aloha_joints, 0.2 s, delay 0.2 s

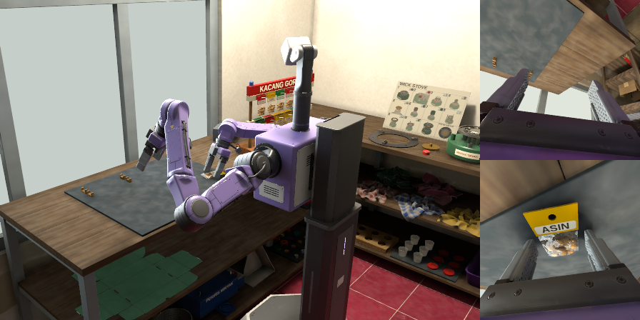R joints 66 35 110 98 53 89 137, 526 -34 788, 11 41 -91, -97 25 0, 74. L joints 154 106 73 132 -33 -150 104, 356 445 1031, 47 17 -87, -34 94 0, 94. Torso joints 613. Base. Camera -815 1353 1621, 60 -71 -37, -76 -65 1
[2.690, 1.857, 1.266, 2.310, -0.584, -2.612, 1.813, 1.00, 1.157, 0.605, 1.927, 1.714, 0.919, 1.552, 2.383, 0.79, 0.613, 0.000, 0.000, 0.000]

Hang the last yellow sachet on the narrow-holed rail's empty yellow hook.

[2.690, 1.857, 1.266, 2.310, -0.584, -2.612, 1.813, 1.00, 1.158, 0.604, 1.927, 1.712, 0.920, 1.553, 2.382, 0.44, 0.613, 0.000, 0.000, 0.000]
